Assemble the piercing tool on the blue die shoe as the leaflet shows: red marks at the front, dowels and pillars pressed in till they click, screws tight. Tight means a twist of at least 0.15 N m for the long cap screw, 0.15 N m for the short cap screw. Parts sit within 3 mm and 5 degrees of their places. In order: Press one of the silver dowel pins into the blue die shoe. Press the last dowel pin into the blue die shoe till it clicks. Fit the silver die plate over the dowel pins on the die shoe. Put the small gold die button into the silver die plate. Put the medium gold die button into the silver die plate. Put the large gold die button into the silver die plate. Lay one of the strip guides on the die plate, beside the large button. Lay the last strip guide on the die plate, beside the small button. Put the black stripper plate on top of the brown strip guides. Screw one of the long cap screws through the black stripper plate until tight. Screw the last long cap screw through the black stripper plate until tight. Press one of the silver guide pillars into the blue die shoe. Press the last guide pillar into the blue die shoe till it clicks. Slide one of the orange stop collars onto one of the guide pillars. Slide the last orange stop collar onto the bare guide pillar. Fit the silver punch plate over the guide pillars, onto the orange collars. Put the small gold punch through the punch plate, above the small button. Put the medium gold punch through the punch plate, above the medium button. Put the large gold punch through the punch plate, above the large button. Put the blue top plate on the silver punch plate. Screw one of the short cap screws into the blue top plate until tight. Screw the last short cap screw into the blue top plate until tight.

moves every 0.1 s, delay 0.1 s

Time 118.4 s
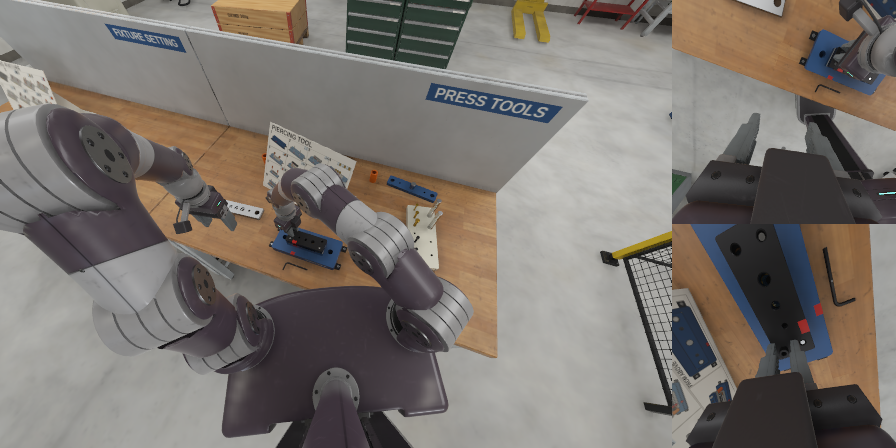C560 R453696354500600500450500413020e487588319 L413639329500600500599500483066e435534282

R501497499500453500500
R501499499500447500500
R501499499500446500500
R501499499500445500500
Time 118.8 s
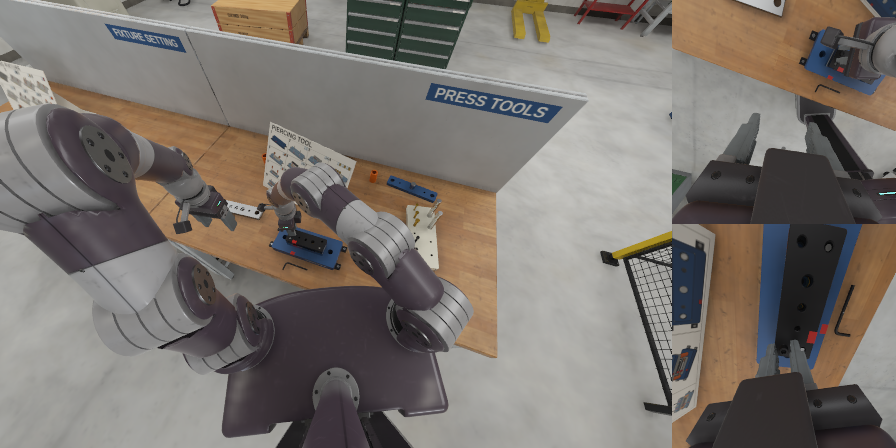C560 R453695353501600500509500400020e487588319 L413639329500600500599500483066e435534282

R501499499500445500500
R501499499500445500500
R501499499500445500500
R501499499499445500500
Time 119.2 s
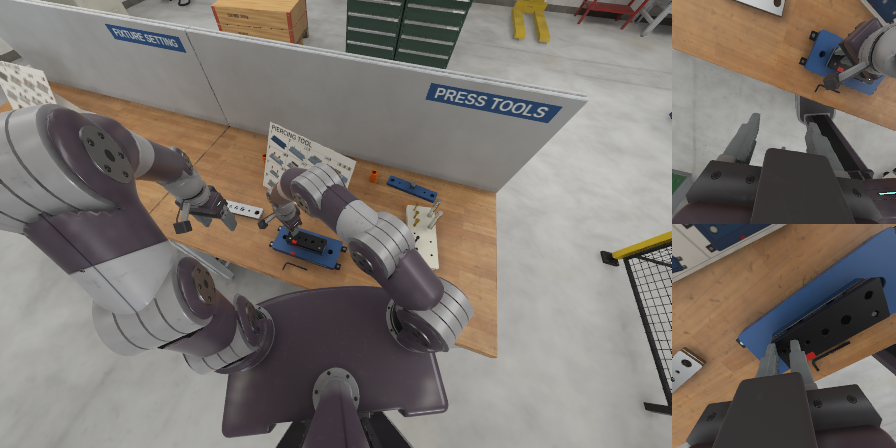C560 R453695353500600500579500439020e487587319 L413639329500600500599500483066e435534282

R501500499499445500500
R501500499500445500500
R501499499500446500500
R501499499500445500500
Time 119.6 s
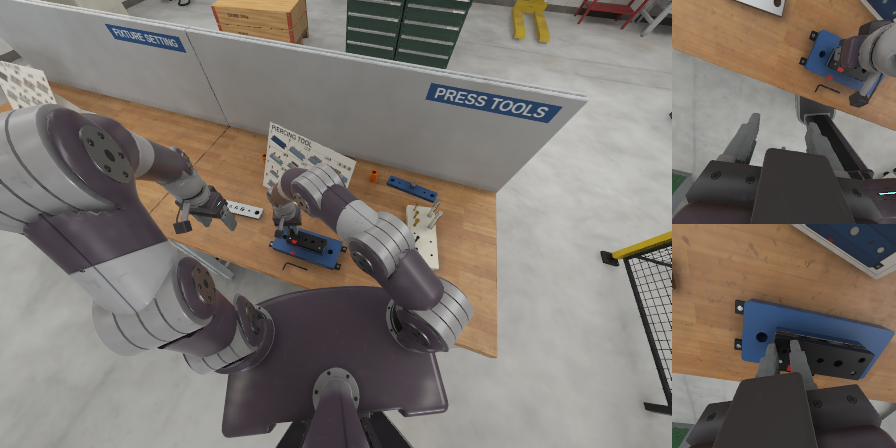C560 R453695353500600500599500515020e488588319 L413639329500600500599500483066e435534282

R502499499500445500500
R501499500500446500500e498498502 Le500501501
R501499499500446500500
R501499499500445500500
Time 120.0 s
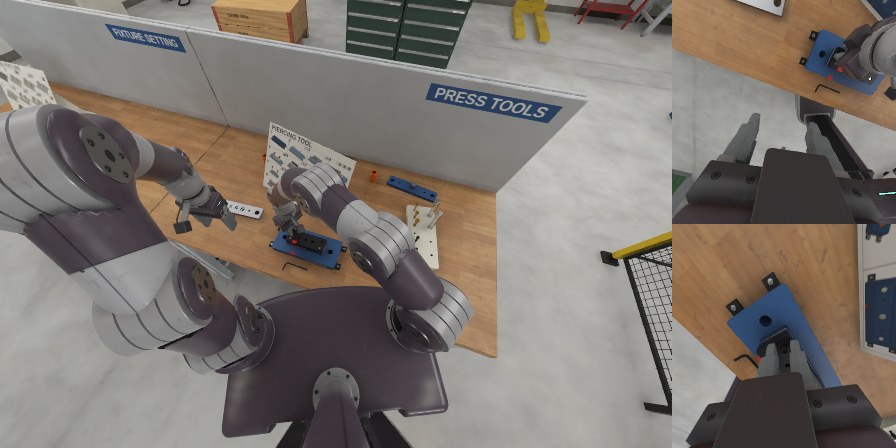C560 R453695354500600500557500582020e487587319 L413639329500600500599500483066e435535282

R501499499500445500500
R501499499500446500500
R501499499500445500500
R501499499500445500500
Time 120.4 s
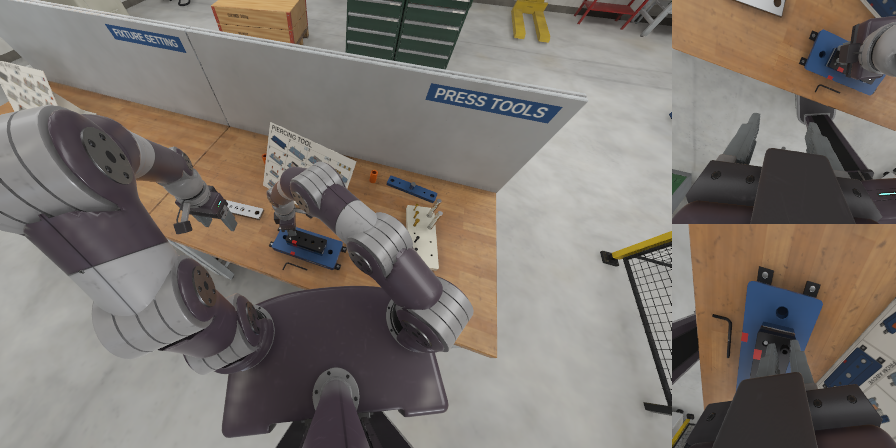C560 R453696353500600499470501595020e487588320 L413639329500600500599500483066e435535282

R501499499500445500500
R501499500500446500500
R501499500500445500500
R501499499500446500500
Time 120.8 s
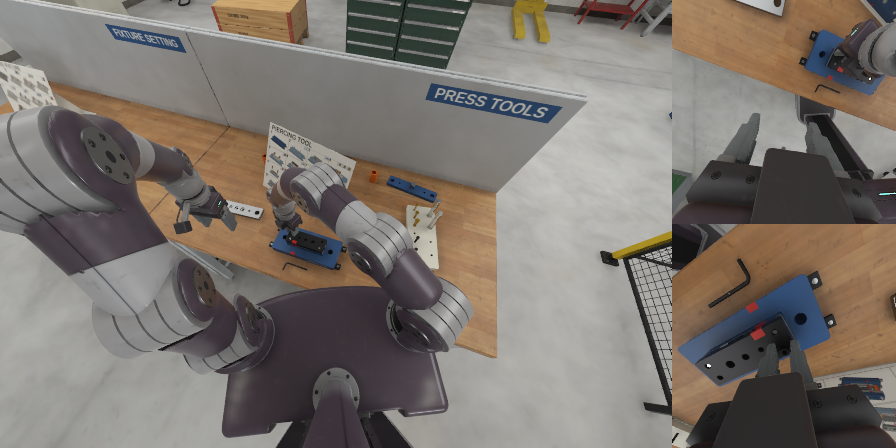C560 R453696353501600499415501552020e487588320 L413639329500600500599500483066e435535282

R501498499500446501500
R501498499500446501500
R501499499500449500500
R501500499500468500500
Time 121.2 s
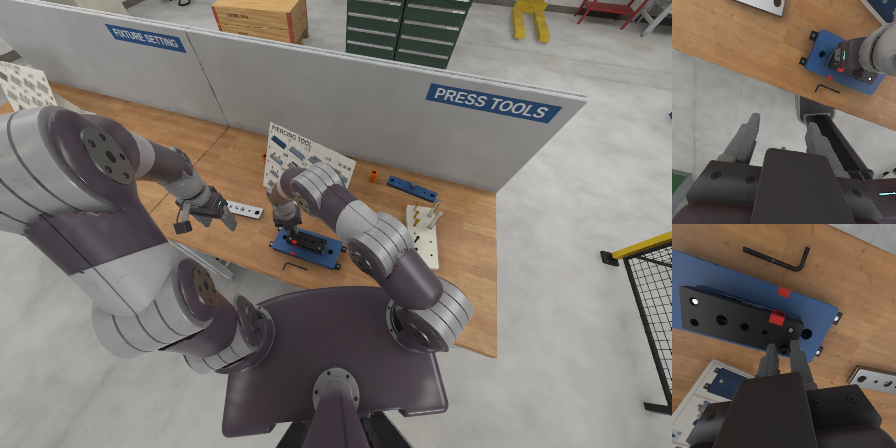C560 R453695354500600500403500474020e487587319 L413639329500600500599500483066e435535282

R501500499500488500500
hold
R501499499500500500480
hold
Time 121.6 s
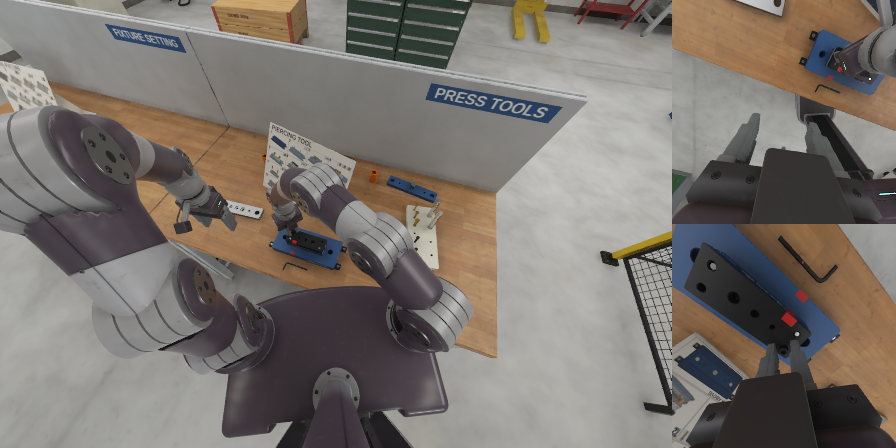C560 R453696353501600500415501448020e487588319 L413639329500600500599500483066e435535282

hold
hold
R501499499500504501500
R501499499500523501500
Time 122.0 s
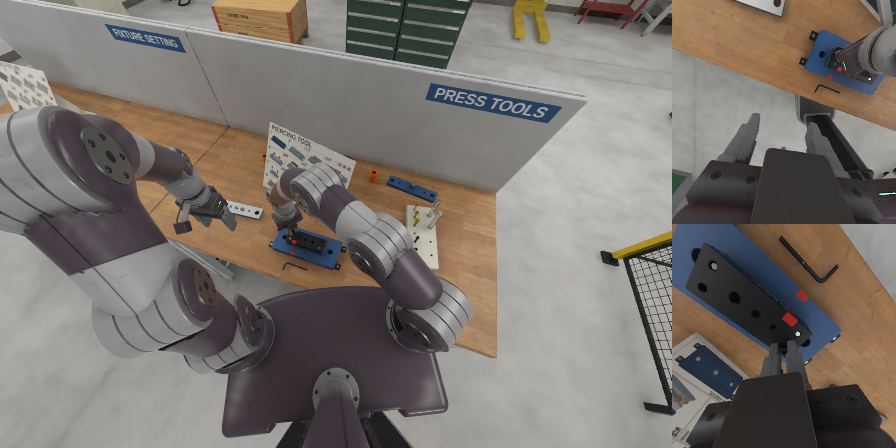C560 R453696353501600500415501448012e487588319 L413639329500600500599500483066e435535282

R501499499501544500500
R501499499501554500500
R501499499500556501500
R501499499500556501500
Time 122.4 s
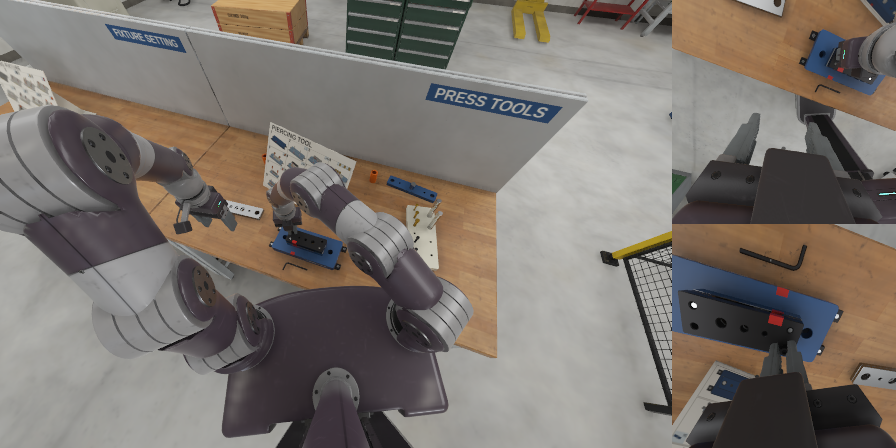C560 R453696354501600500400501499012e487588319 L413639329500600500599500483066e435535282

R501499499500556500500
R501499499500556500500
R501499499501556500500
R501498499500556500500
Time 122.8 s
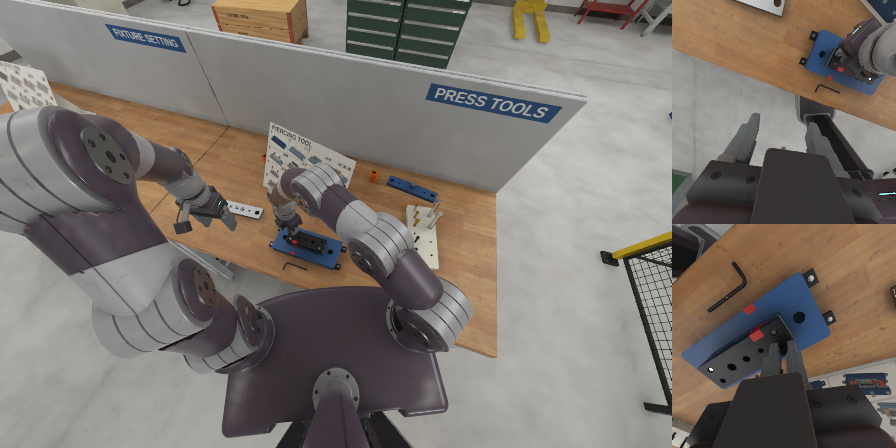C560 R453696354500600500432500573012e487588319 L413639329500600500599500483066e435535282

R501498499500556500500
R501498499500556500500
R501498499500557500500
R501498498501556500500
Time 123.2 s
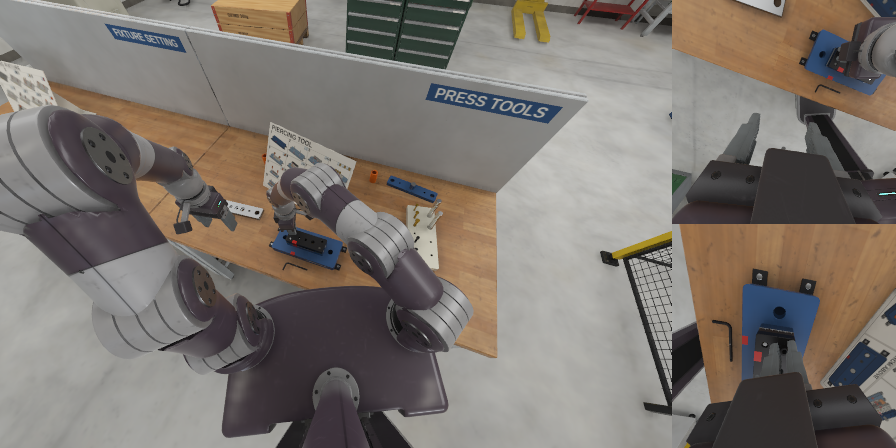C560 R453696353501600500509500600012e487588319 L414639329500600500599500483066e435535282

R501498498501556500500
R501498498500555500500
R501498498500555501500
R501498498500556501500
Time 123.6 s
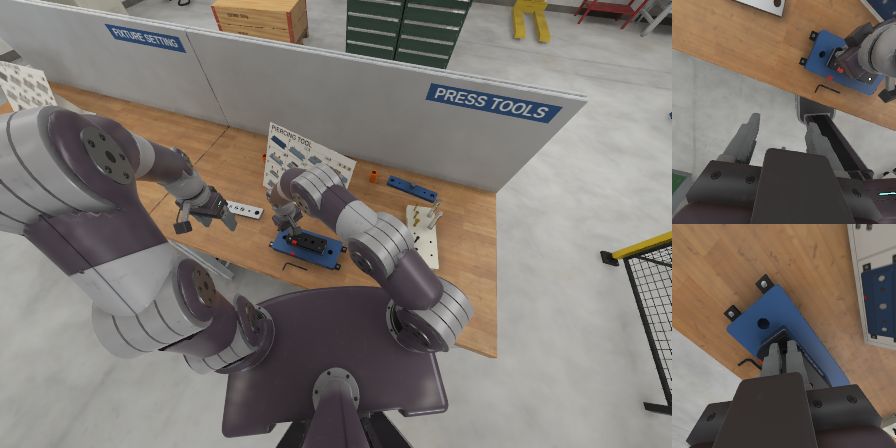C560 R453696353501600500579499561012e487588319 L413639329500600500599500483066e435535282

R501498498500556500500
R501498498500556500500
R501498498500556501500
R501498498500556501500
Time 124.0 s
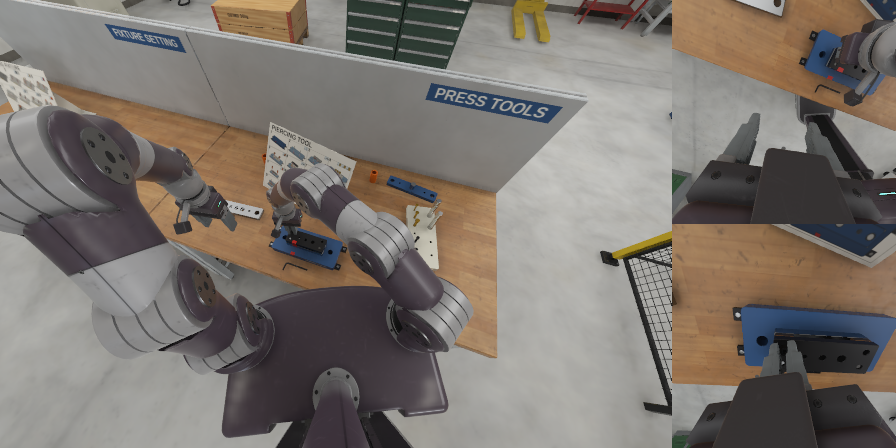C560 R453696353501600500598499482012e487588319 L413639329500600500599500483066e435535282

R501498498500556500500
R501498498500556500500
R501498498501557500500
R501498498501556500500
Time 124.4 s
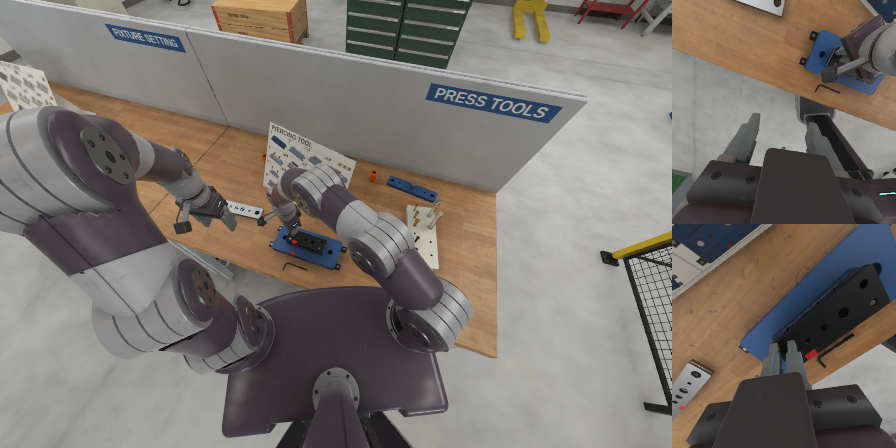C560 R453696353501600499553499415012e488588319 L413639329500600500599500483066e435535282

R501498498501555501500
R500498498500556501500
R501498499500553500500
R501498499500533500500
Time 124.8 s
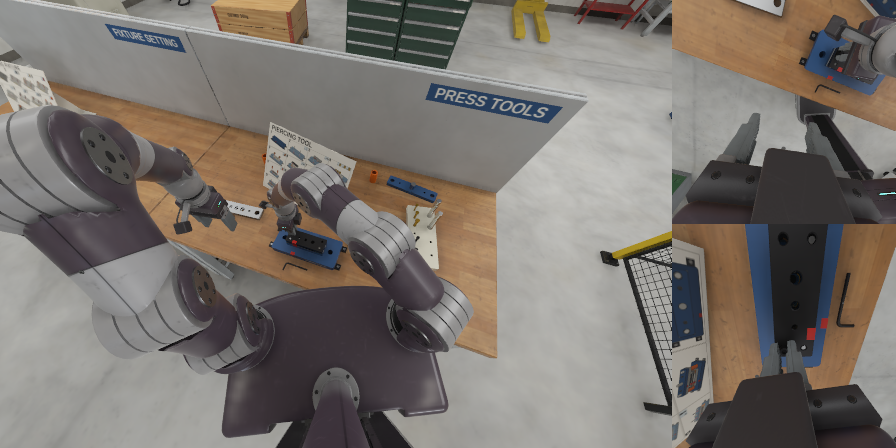C560 R453696353500600500473500404012e488588319 L413639329500600500599500483066e435535282

R501498499500512500500
hold
hold
hold
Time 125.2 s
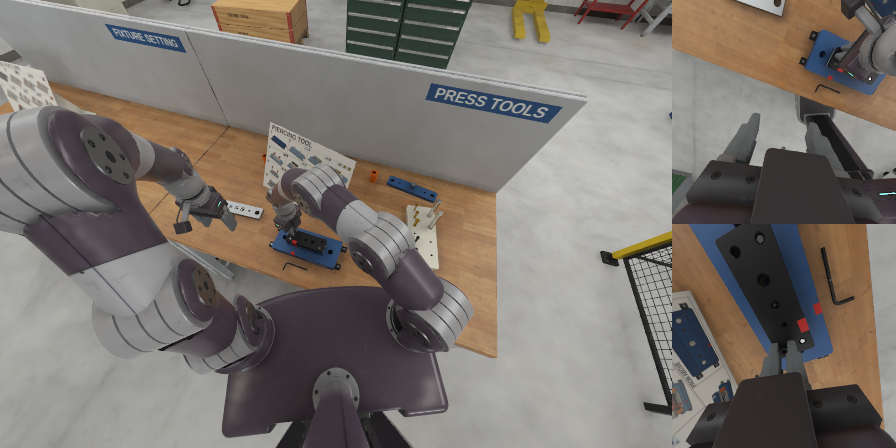C560 R453696353501600500446500416012e488588319 L413639329500600500599500483066e435535282

hold
R501497498
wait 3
R501496498500500500510
R501496498500500500508
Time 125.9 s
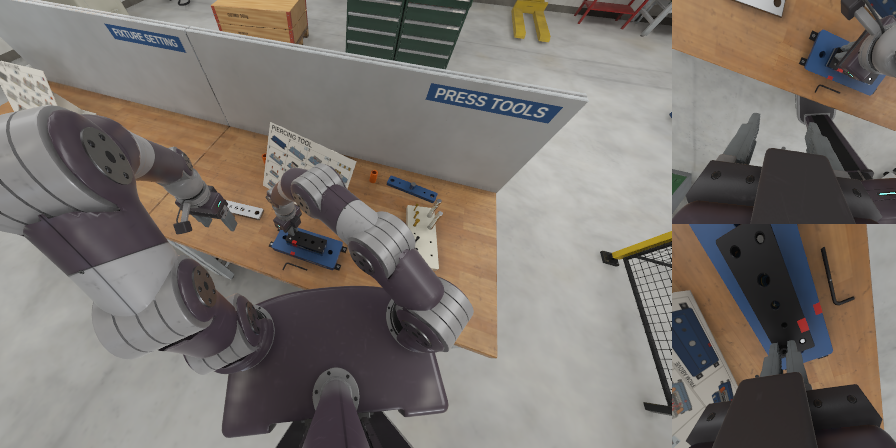C560 R453696353501600500446500416012e488588319 L413639329500600500599500483066e435535282

R502498499500499500500
R502501499500493500500
R501501500500483500500
R501500499500467500500
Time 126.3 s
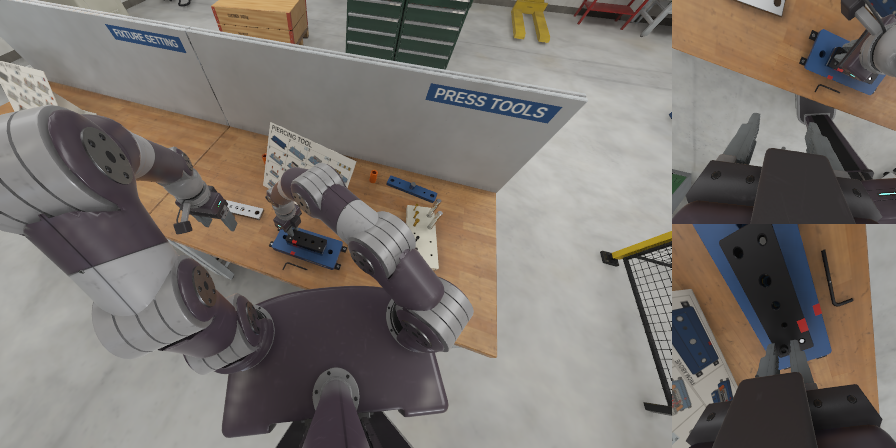C560 R453695354501600500450500413020e488588319 L413639329500600500599500483066e435535282

R501499499500453500500
R501499499500447500500e498498502 Le500501500
R501499499500446500500
R501499499499445500500
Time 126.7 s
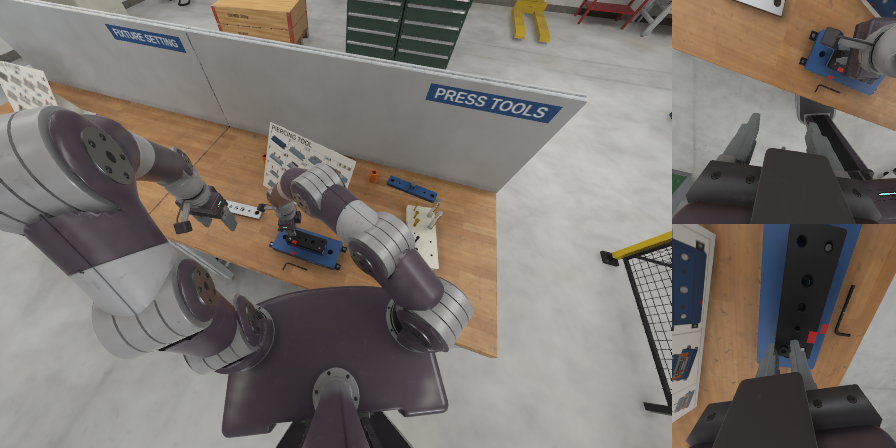C560 R453696353501600500519500402020e487587319 L413640329500600500599500483066e435535282

R501499499499445500500
R501499499500445500500
R501499499500445500500
R501499499500446500500
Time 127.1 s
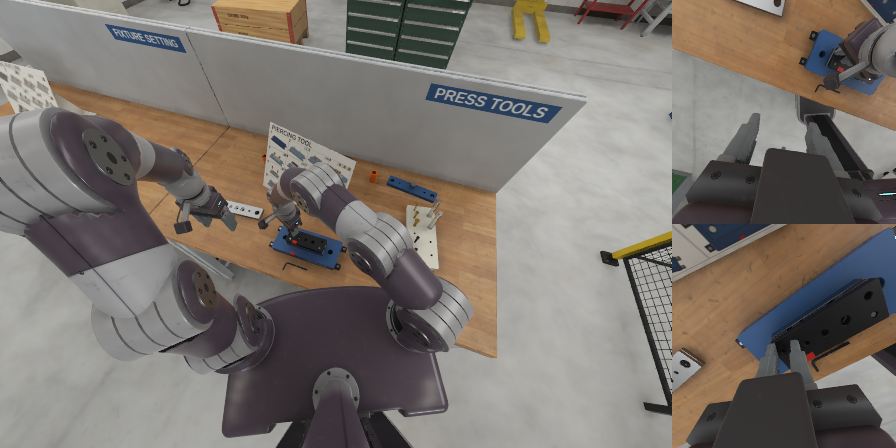C560 R453696353501600500579499439020e487587319 L413640329500600500599500483066e435535282

R501499500500445500500
R501499500500445500500
R502499499499445500500
R502499499499446500500
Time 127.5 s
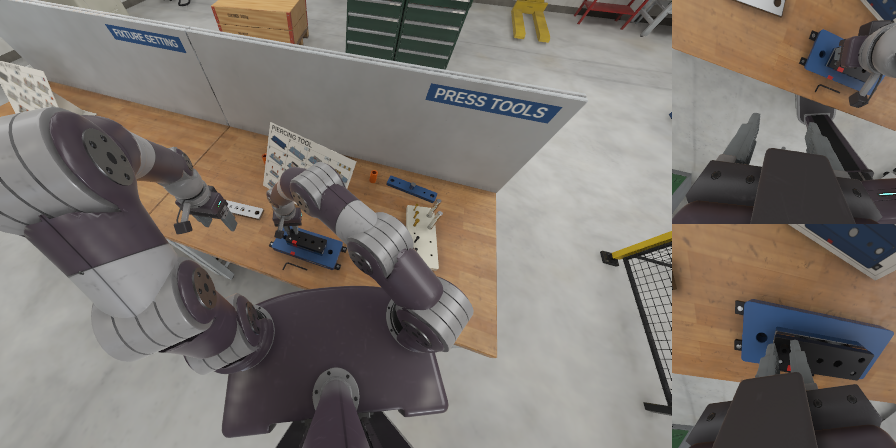C560 R453696354500600500599500515020e487587319 L413640329500600500599500483066e435535282

R501499499500446500500
R501499499500446500500
R501499498500445500500
R501499499500445500500
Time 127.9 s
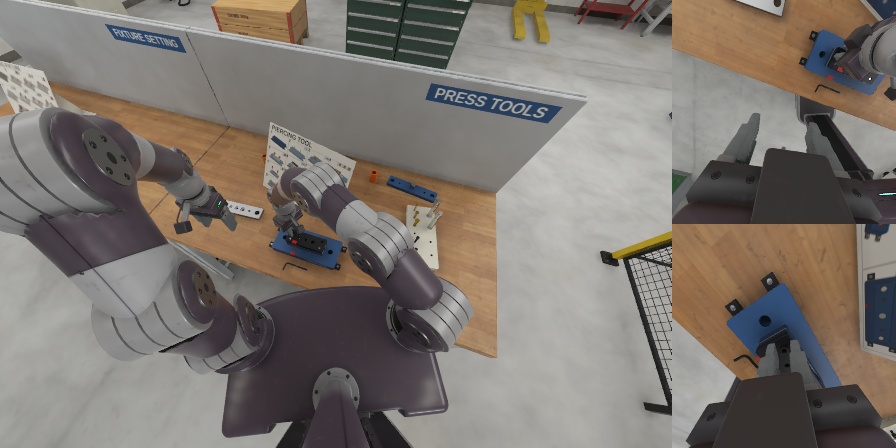C560 R453696353500600500557500582020e487587319 L413640329500600500599500483066e435535282

R501499499500445500500
R501499499500445500500
R501499499500445500500
R501499499500445500500
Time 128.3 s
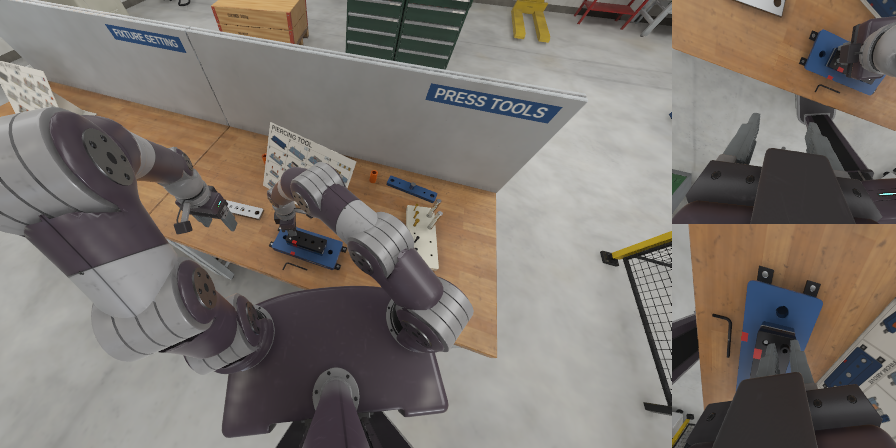C560 R453696353500600499480501598020e487588319 L413640329500600500599500483066e435535282

R501499499500445500500
R501499499500445500500
R501499499500446500500
R501499500500446500500
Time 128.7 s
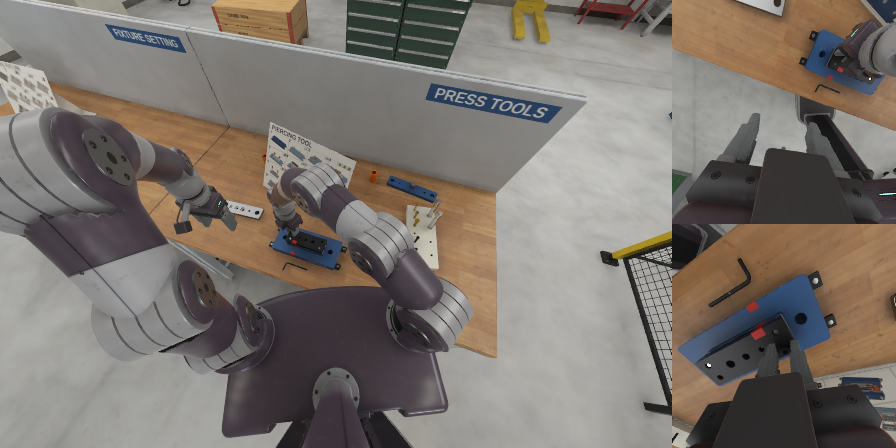C560 R453696353501600499415501552020e487588319 L413640329500600500599500483066e435535282

R501499500500445500500
R501499499500445501500
R501499499500449501500
R501499499500468500500
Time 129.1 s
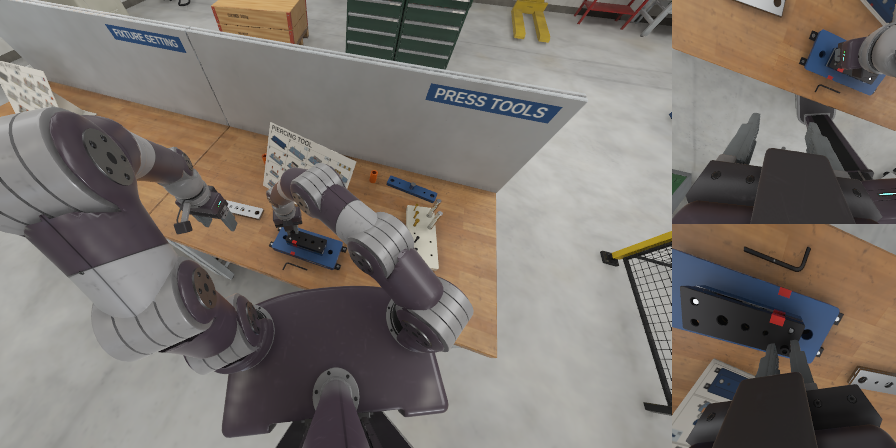C560 R453696353501600500404501474020e487588319 L413640329500600500599500483066e435535282

hold
hold
R501499499500500500480
hold
